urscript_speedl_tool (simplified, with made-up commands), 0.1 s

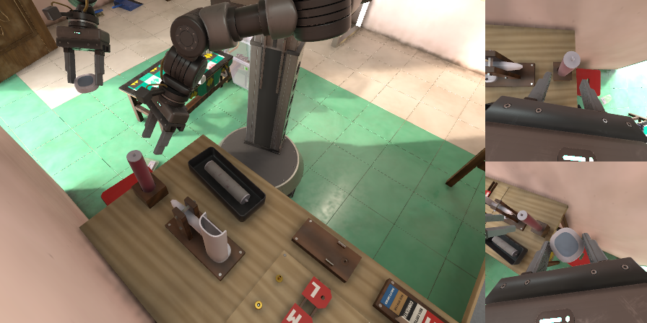R -393 460 589, -6 74 -67, -100 0 9, 61. L -211 533 447, -47 82 -34, -59 0 81, 56. Base. Camera 736, 2 81 59, 100 -2 0

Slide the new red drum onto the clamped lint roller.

right: speedl(in_tool([0.000, 0.000, 0.000, 0.00, 0.00, 0.00]), a=5)
right: rq_move(139)
left: speedl(in_tool([0.014, 0.011, 0.001, 0.01, 0.15, 0.14]), a=5)
left: rq_move(126)
set_base([0.000, 0.000, 0.00])
